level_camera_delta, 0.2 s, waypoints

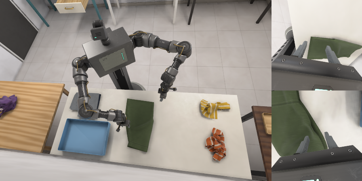R -265 1396 302, 4 99 -12, -99 6 16, 53. L 75 1257 522, -16 98 -7, -19 -10 -98, 64. Base. Camera 2270, -11 90 43, 99 12 0

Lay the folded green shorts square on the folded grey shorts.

R496493513504517498500 L500500500 B500500500
